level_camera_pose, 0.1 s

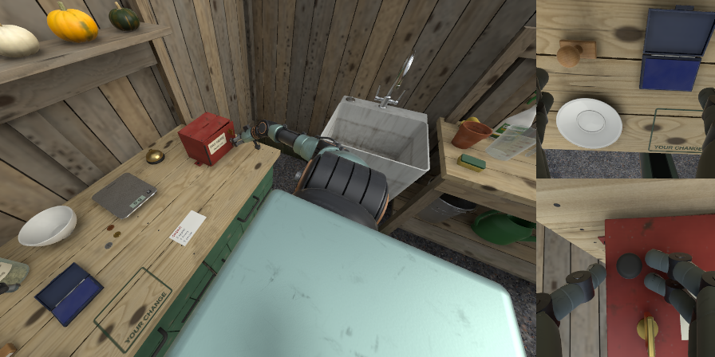R -164 585 746, -70 56 43, -52 1 -85, 34, tips 0 -26 145, 12 25 146, -12 24 147. L -643 490 1, 0 100 0, 48 0 88, 126, tips 0 75 145, 12 -74 147, -12 -74 147. Camera 654, 0 77 63, 100 0 0
R459646436430556543448501415034t500500500i500500500m500500500 L339622250500600500548500588126t500500500i500500500m500500500

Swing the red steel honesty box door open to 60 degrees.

R457648437430557544447501415024t500505500i500495500m500496500
